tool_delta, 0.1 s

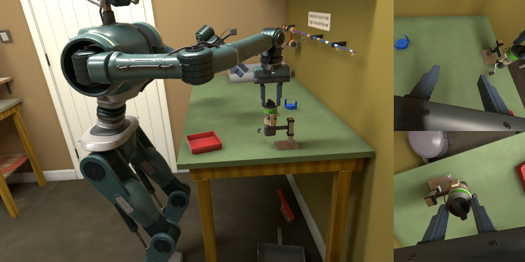R 216 332 925, -1 100 1, -99 -1 11, 38. L 156 268 1140, 65 70 -29, -41 0 -91, 64. Base. Camera 503, -4 41 91, 99 10 0

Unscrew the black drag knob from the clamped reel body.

R500500500499500558500 L500500500 B500500500
